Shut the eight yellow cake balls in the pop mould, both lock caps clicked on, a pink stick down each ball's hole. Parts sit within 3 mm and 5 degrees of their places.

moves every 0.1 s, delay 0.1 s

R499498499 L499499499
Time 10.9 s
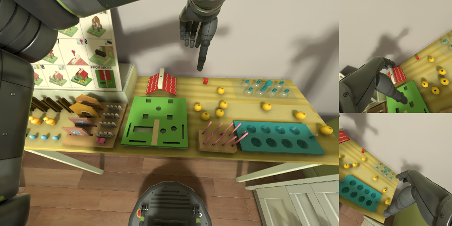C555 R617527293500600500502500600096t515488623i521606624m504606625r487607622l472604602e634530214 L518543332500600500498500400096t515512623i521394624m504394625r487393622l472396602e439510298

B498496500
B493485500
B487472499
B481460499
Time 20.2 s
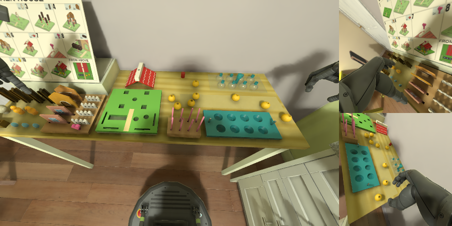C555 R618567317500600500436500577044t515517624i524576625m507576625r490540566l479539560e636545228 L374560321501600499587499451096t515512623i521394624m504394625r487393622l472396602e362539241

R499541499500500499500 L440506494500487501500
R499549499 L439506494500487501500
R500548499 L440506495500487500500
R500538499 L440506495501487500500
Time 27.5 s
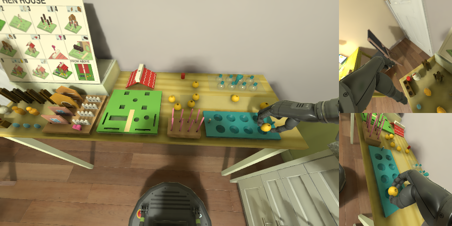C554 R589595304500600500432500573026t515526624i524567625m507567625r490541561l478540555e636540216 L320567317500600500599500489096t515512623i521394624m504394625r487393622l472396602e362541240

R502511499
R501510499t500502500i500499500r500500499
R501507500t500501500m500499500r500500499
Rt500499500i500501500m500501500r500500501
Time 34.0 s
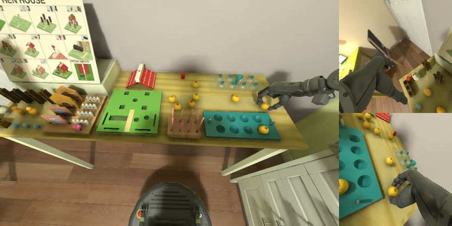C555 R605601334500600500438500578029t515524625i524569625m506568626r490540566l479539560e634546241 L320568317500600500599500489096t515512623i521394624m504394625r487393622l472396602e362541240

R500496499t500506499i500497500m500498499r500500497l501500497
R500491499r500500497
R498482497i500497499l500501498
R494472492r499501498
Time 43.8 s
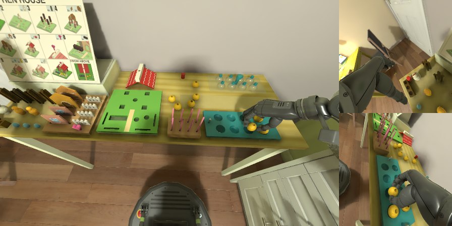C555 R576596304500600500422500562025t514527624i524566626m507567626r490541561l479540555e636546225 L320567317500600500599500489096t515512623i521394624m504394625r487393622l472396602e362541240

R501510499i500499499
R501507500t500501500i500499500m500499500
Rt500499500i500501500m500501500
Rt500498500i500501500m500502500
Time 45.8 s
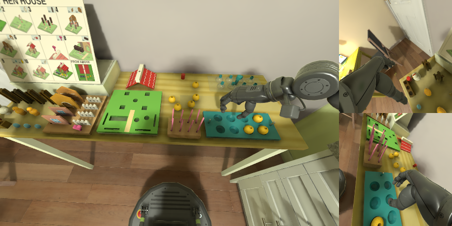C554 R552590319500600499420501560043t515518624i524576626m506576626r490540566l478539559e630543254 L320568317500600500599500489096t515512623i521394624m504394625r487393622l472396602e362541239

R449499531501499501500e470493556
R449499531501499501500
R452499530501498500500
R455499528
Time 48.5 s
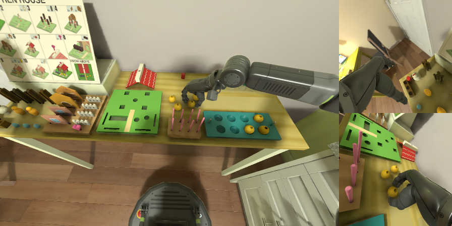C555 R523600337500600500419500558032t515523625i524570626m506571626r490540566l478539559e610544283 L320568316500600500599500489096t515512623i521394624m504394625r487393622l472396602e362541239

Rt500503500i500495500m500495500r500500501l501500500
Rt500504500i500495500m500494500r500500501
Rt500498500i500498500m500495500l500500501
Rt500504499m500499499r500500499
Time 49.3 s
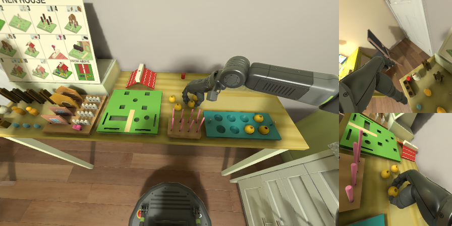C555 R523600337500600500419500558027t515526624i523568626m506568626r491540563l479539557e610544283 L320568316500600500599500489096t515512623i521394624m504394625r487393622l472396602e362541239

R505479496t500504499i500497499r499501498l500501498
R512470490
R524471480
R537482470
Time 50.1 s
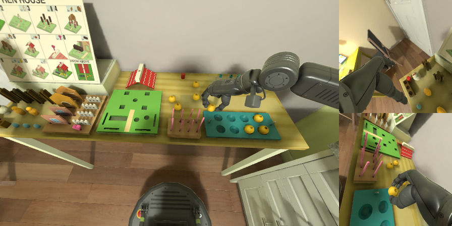C554 R544590320500600501419500558026t515526624i524567625m506567625r490541561l478540555e627542260 L320568317500600500599500489096t515512623i521394624m504394625r487393622l472396602e362541239

R546502460
R543505465
R533509473
R520513485500500500500
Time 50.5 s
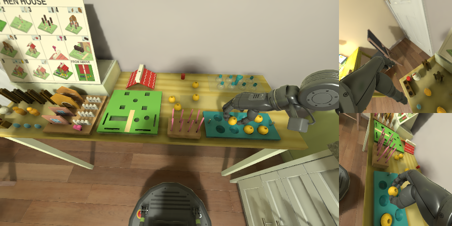C554 R561593306500600500418500558026t515526624i524567625m506567625r490541561l478540555e635545238 L320568317500600500599500489096t515512623i521394624m504394625r487393622l472396602e362541240

R507512494
R502507499
hold
hold
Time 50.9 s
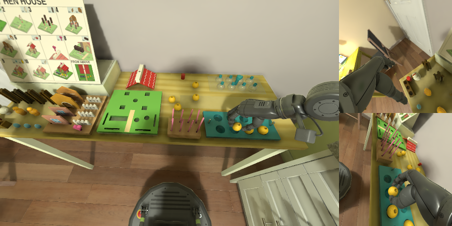C554 R562595305500600500418500558026t515526624i524567625m506567625r490541561l478540555e635545235 L320568317500600500599500489096t515512623i521394624m504394625r487393622l472396602e362541240

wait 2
R501504500e500508500 Le500507503
R501509500
R501512499
R501508500t500502500i500499500
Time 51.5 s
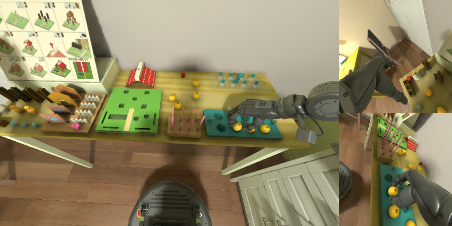C555 R562596304500600500418500558026t515526624i524567625m506567625r490541561l478540555e636546234 L320566316500600500599500489096t515512623i521394624m504394625r487393622l472396602e362541239

R501507499t500501500m500499500
R501504499t500499500i500501500m500501500
Rt500499500m500502500
Rt500498500i500502500m500503500
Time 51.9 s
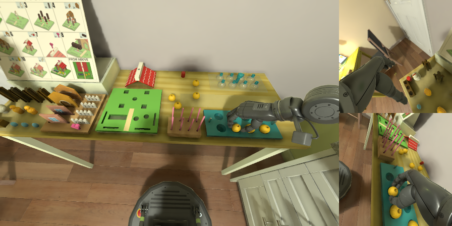C555 R562598304500600500418500558028t515525624i524568625m506568625r490541561l478540555e635546234 L320566316500600500599500489096t515512623i521394624m504394625r487393622l472396602e362541239

Rt500497500i500503500m500503500
Rt500496500i500504500m500504500
Ri500504500m500504500r500500502l500500501
Rl500500502
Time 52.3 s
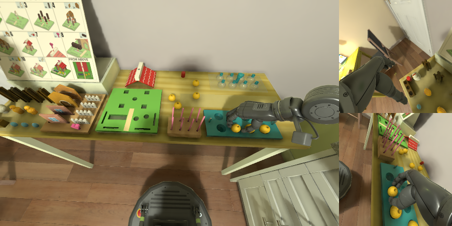C555 R562598304500600500418500558037t515521624i524573625m506573625r490541562l478540556e635546234 L320566316500600500599500489096t515512623i521394624m504394625r487393622l472396602e362541239

hold
R501496500t500499500r500500502l500500502
R501490499500499500500r500500502
R497481505r500500502
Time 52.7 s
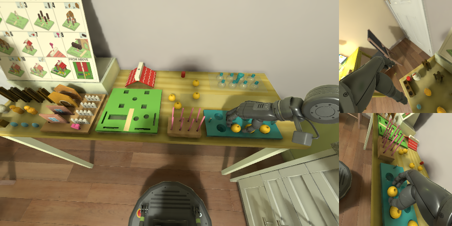C555 R562597304500600500418500557038t515521624i524573625m506574626r490541564l478540558e636546234 L320566316500600500599500489096t515512623i521394624m504394625r487393622l472396602e362541239

R490473513500497500500
R480474527500496500500t500497500i500502500m500502500l501499501
R470484539500496500500r500500501e485491555
R464495548500496500500
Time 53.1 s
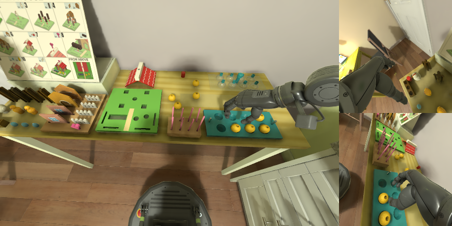C555 R556588313500600500416500554042t514518624i524575625m506575626r490540566l479539559e632544247 L320566316500600500599500489096t515512623i521394624m504394625r487393622l472396602e362541239

R462499550500496500500
R461499550500496501500
R462499549501496501500
R464500547501497500500e463498549
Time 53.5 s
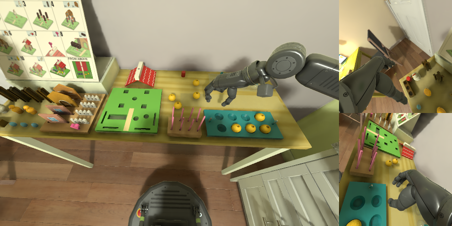C555 R541588331500600499413500549043t514518624i524575625m506576626r490540566l479539559e621542270 L320566315500600500599500489096t515512623i521394624m504394625r487393622l472396602e362541239

R466500545501497500500e462498544
R473503535501497500500e468500533
R484508522
R494509509
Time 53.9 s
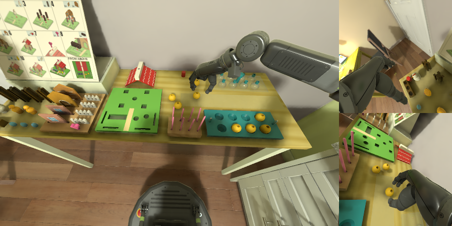C555 R530589345500600500411500546043t514518624i524575625m506576626r490540566l479539559e609542283 L320566315500600500599500489096t515512623i521394624m504394625r487393622l472396602e363541238

R500506502
hold
hold
hold
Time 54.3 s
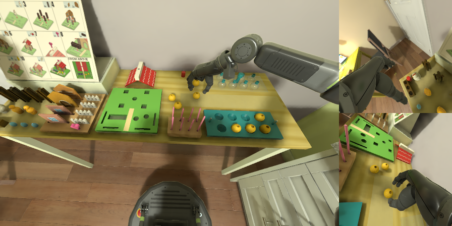C555 R529591346500600500411500546043t514518624i524575625m506576626r490540566l479539559e608543284 L320566315500600500599500489096t515512623i521394624m504394625r487393622l472396602e362541238

hold
hold
R501503499
R501507499
R500513499
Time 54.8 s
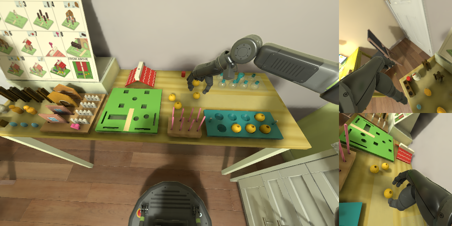C555 R529592346500600500411500546043t514518624i524575625m506576626r490540566l479539559e608543284 L320566315500600500599500489096t515512623i521394624m504394625r487393622l472396602e362541239

R500517499
R501516499
R501511499t501503500i500497500m500497500
R501505499t501509500i500491500m500491500
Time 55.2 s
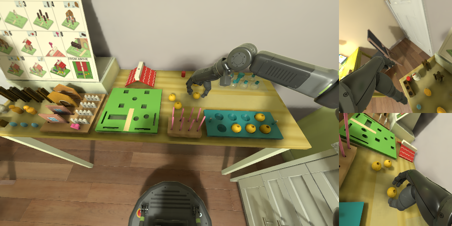C555 R529598346500600500411500546042t514518624i524575625m506575626r490540566l479539559e608546284 L320566315500600500599500489096t515512623i521394624m504394625r487393622l472396602e362541238

Rt501503500i500497500m500497500
R501500499t500504499i499498499m500498499r500500498l500500499
Rt499500500i500497500m500497500r500499500l501500500
Rt500503500i500495500m500495500r500499500l500500501
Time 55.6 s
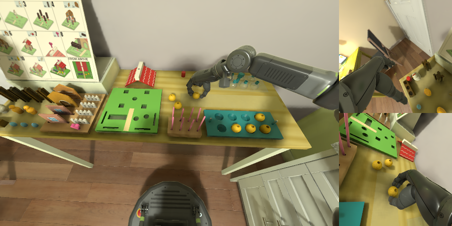C555 R529599346500600500411500546031t515524624i523570625m506570625r490540565l479539559e608547284 L320566315500600500599500489096t515512623i521394624m504394625r487393622l472396602e362541239

Ri500496500r500500501l500500501
Rt500500501i500499500m500499500
Rt500503499i500499499m500499499r500501499l500500499
Rr500500497l501500497
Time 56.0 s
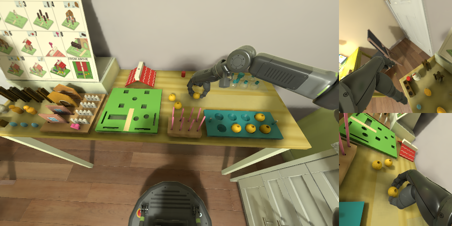C555 R529599346500600500411500546029t515523625i524567625m506567625r490540566l478539560e608547284 L320566315500600500599500489096t515512623i521394624m504394625r487393622l472396602e362541239

R501496499t501505499i500497500m500497499
R501491499r500500497l501500497
R503481497
R508471492r500501498l500501498e506486494
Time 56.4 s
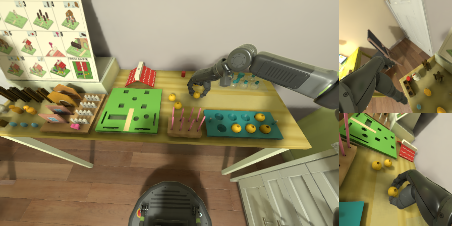C555 R530595346500600500411500546027t515524624i524566626m506566625r490540562l479539556e609546283 L320566315500600500599500489096t515512623i521394624m504394625r487393622l472396602e362541238

R518470483e516485484
R531480472
R540492465
R545497461
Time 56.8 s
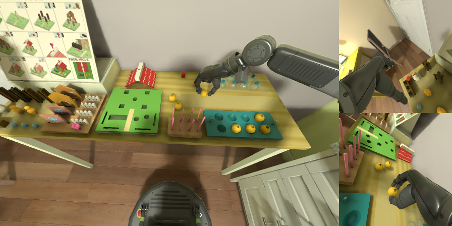C555 R540589338500600501411500546026t515525624i524566626m506566625r490541561l479540555e618543274 L320566316500600500599500489096t515512623i521394624m504394625r487393622l472396602e362541239

R544499461
R543499461499500500500
R541502463
R536506467
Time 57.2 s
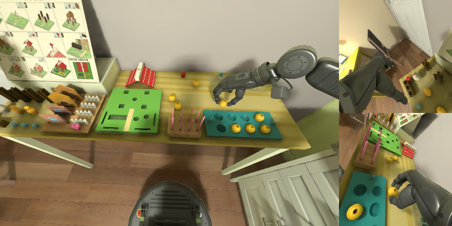C555 R556589324500600500411500546026t515525624i524566626m506566625r490541561l479540555e629544256 L320566316500600500599500489096t515512623i521394624m504394625r487393622l472396602e362541239

R527510476
R515512487t500504499i499497499m500499500r500501499
R506511495
hold
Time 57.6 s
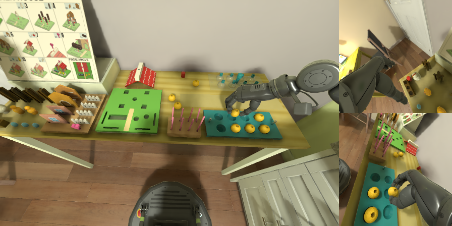C555 R563593317500600500411500546025t515525624i524566625m506566625r490541561l479540555e632546247 L320566316500600500599500489096t515512623i521394624m504394625r487393622l472396602e362541239

hold
hold
R501499499
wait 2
R501504500
R501509500
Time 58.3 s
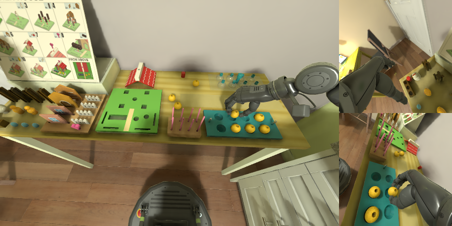C555 R563594317500600500411500546025t515525624i524565625m506566625r490542561l479540555e632546247 L320566316500600500599500489096t515512623i521394624m504394625r487393622l472396602e362541239

R501511500
R500510499t500503500i500498500
R500506499t500501500i500499500
R500503499t500499500i500501500m500501500
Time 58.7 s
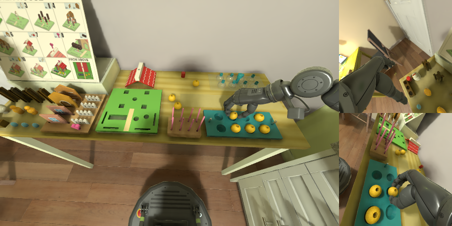C555 R563598317500600500411500546025t515525624i524566626m506566625r490542561l479540555e632547247 L320566316500600500599500489096t515512623i521394624m504394625r487393622l472396602e362541239

Rt500499500m500502500
R501500499t500498500i500502500m500503500
Rt500497500i500503500m500503500
Rt500495500i500506500m500506500r500500501l500500501
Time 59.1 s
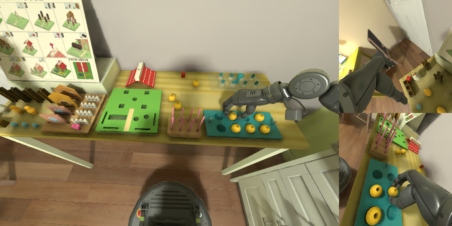C555 R563598317500600500411500546029t515523624i524567626m506568625r490542561l479540555e632547247 L320566316500600500599500489096t515512623i521394624m504394625r487393622l472396602e362541239

Rt500496500i500506500r500500502l500500502
Rt500498500l500499503
Rr500500502
R501496500r500500502l500499503
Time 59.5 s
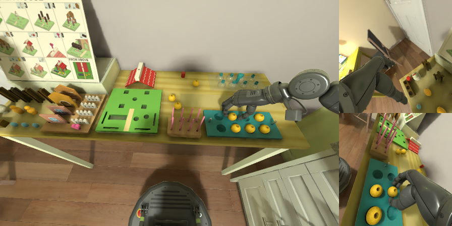C555 R563598317500600500411500546039t514520624i524574626m506573625r490541563l478539558e632547247 L320566316500600500599500489096t515512623i521394624m504394625r487393622l472396602e362541239

R501490499500499500500
R497481500500497500500r500500502e498493506
R490473502500495500500r500499501e496490512
R477474506500492500500t501498500i500502500m500502500r500499501l501500500
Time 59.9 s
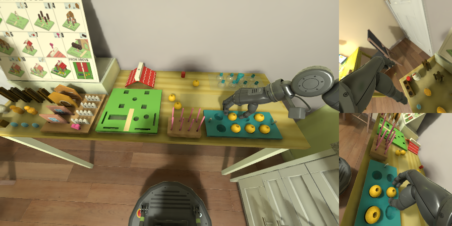C555 R561592318500600500410500543039t514519624i524574626m506573625r490541565l478539560e632545249 L320566316500600500599500489096t515512623i521394624m504394625r487393622l472396602e362541239

R462483510500491501500r500499501
R450494513500490500500
R444498515500490500500m500501500
R444499515501490500500e469497549
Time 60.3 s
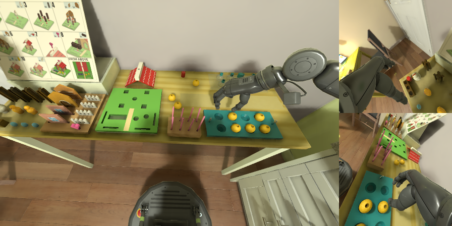C555 R547588322500600499406500533043t515518624i524576626m506575625r490540566l479539560e624543265 L320566316500600500599500489096t515512623i521394624m504394625r487393622l472396602e362541239

R444499514501491501500e467495545
R443499514501491501500e462496544
R443498514500491501500e458498543
R446500513500491500500e458500538
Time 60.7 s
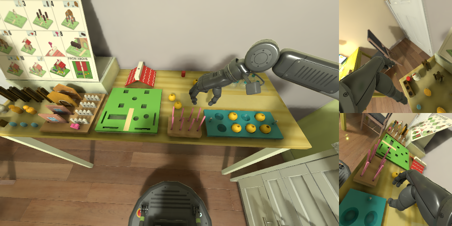C555 R525588327500600500402500521043t515518624i524576626m506576625r490540566l479539560e610542282 L320566316500600500599500489096t515512623i521394624m504394625r487393622l472396602e362541239

R453501511500492500500e460501532
R466502509501494501500e470502522
R481507504501496501500
R493509501
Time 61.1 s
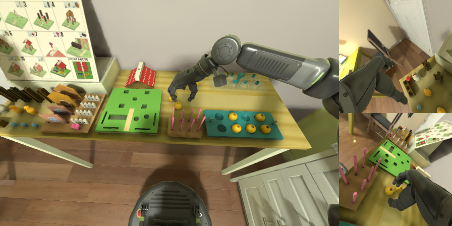C555 R508589331500600499401500510043t515518624i524576626m506576625r490540566l479539560e599542291 L320566315500600500599500489096t515512623i521394624m504394625r487393622l472396602e363541238

hold
hold
hold
hold
hold
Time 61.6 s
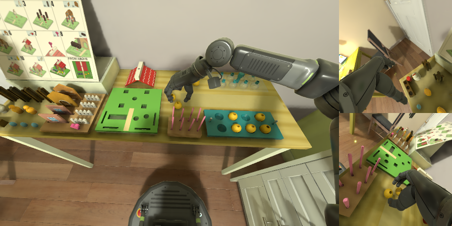C555 R507591332500600500401500510043t515518624i524576626m506576625r490540566l479539560e598543291 L320566315500600500599500489096t515512623i521394624m504394625r487393622l472396602e363541238

hold
R501503499
R500507499
R500513499
R500517500
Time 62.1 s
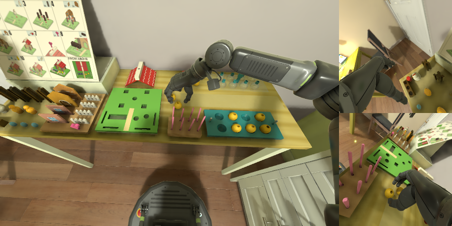C555 R507593332500600500401500510043t515518624i524576626m506576625r490540566l479539560e598545291 L320566315500600500599500489096t515512623i521394624m504394625r487393622l472396602e363541238

R501516500
R501511499t500502500i500497500m500497500
R501505499t500508500i500491500m500492500
Rt500505500i500494500m500495500
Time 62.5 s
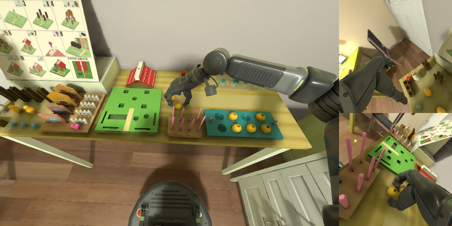C555 R507599332500600500401500510034t515522624i524570626m506571625r490540566l479539560e598547291 L320566315500600500599500489096t515512623i521394624m504394625r487393622l472396602e362541238

Rt500504500i500498500r500500499l500500499
Rt500500501i500497500m500498500r499500500l500501500
Rt500503500i500495500m500495500
Rt500504500r500500501l500500501
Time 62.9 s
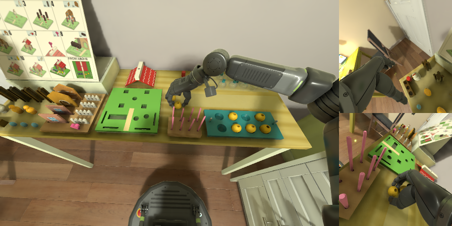C555 R507599332500600500401500510030t515523625i524568626m506568625r490540566l479540559e598548291 L320566315500600500599500489096t515512623i521394624m504394625r487393622l472396602e363541238

Rt500502500i500498500m500499500
Rt500506499i499498499m500500499r500500499l500500499
Rr500500497l500500497
R501496499500501500500t500507499i499496499m500498499
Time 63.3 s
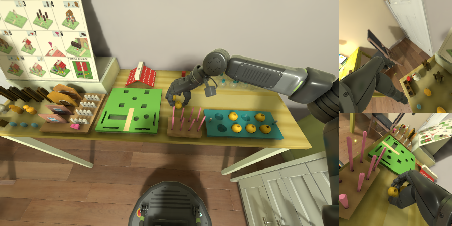C555 R507599332500600500401500510028t515525624i524567626m506567625r490540565l478539559e598548291 L320566315500600500599500489096t515512623i521394624m504394625r487393622l472396602e362541238

R501489499500503500500t501505499m500497499r500500497l501500497
R503477498500505500500i500495499
R506463495500509500500r500501498e508476494
R515460489500512500500
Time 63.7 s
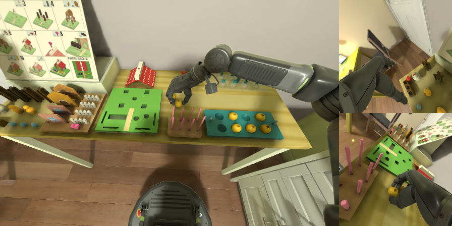C555 R508591331500600500401500516026t515525624i524566626m506566625r490540562l479540556e599543290 L320566315500600500599500489096t515512623i521394624m504394625r487393622l472396602e363541238

R527466482500514500500
R539480474500515500500
R547490469500515500500
R551496465500515500500e544495452
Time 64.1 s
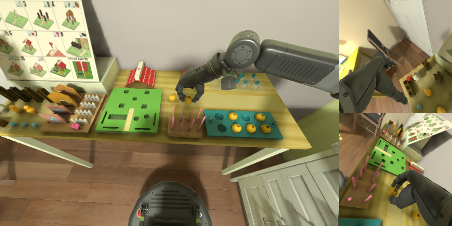C555 R521582323500600500406500535025t515525624i524565625m506566625r490541561l479540556e613537279 L320566315500600500599500489096t515512623i521394624m504394625r487393622l472396602e363541239

R553498464499514500500
R551499465499515500500
R547502468499515500500
R540509473500513499500
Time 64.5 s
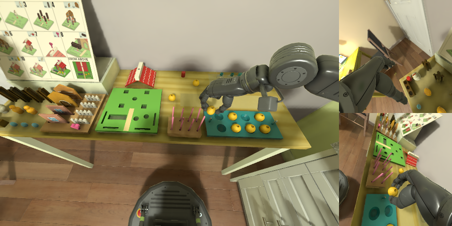C555 R540583310499600500415499553025t515525624i524565625m506566624r490541561l479540556e628539258 L320566316500600500599500489096t515512623i521394624m504394625r487393622l472396602e362541239

R531521479500508499500
R521527486
R512525492
R504516497
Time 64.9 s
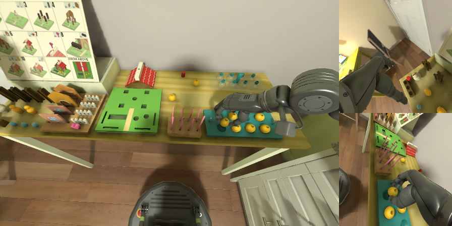C555 R549592304500600500419500559025t515525624i524565625m506566624r490541561l479540556e633543246 L320566316500600500599500489096t515512623i521394624m504394625r487393622l472396602e362541239

R501508499
hold
hold
hold
Rt500505499m500500501l500501499
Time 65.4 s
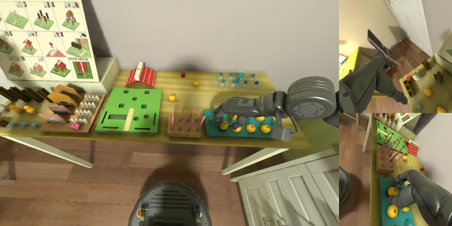C555 R549593304500600500419500559025t515525624i524565625m506566624r490541561l479540556e633544246 L320566316500600500599500489096t515512623i521394624m504394625r487393622l472396602e362541239

hold
hold
R501503500
R500508500
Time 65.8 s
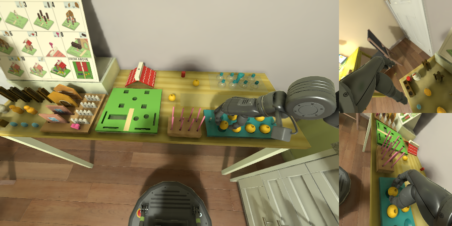C555 R549594304500600500419500559025t515526624i524565625m506566626r490541561l479540555e633544246 L320566316500600500599500489096t515512623i521394624m504394625r487393622l472396602e362541239

R500511500
R501510500t501503500i500498500
R501506500t500501500i500499500
R501503499t500499500i500501500m500501500
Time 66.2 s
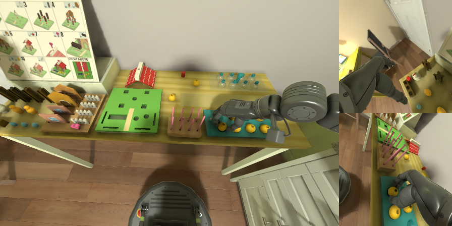C555 R549597304500600500419500559025t515526624i524566626m506566626r490541561l479540555e633545247 L320566316500600500599500489096t515512623i521394624m504394625r487393622l472396602e362541239

Rt500499500m500502500
Rt500498500i500502500m500503500
Rt500497500i500503500m500503500
Rt500495500i500507500m500506500r500500501l500500501
